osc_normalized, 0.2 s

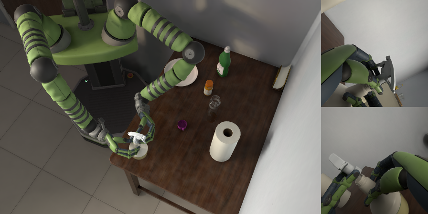R 640 202 106, 3 96 -27, 100 -1 6, 36, tips 15 13 147, 24 63 145, 6 65 144. L 636 206 170, 79 -59 16, -60 -80 -4, 26, tips 15 -23 147, 24 -62 144, 7 -66 145. Camera 1227 278 1487, -49 4 -87, 13 99 -3

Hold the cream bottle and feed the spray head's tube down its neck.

[0.000, 0.000, 0.000, 0.000, 0.000, 0.000, 0.65, 0.000, 0.000, 0.000, 0.000, 0.000, 0.000, 0.000, 0.000, 0.000, 0.003, -0.001, -0.003, 0.000, 0.000, 0.000, 0.81, 0.000, 0.000, 0.000, 0.000, 0.000, 0.000, 0.000, 0.000, 0.000]
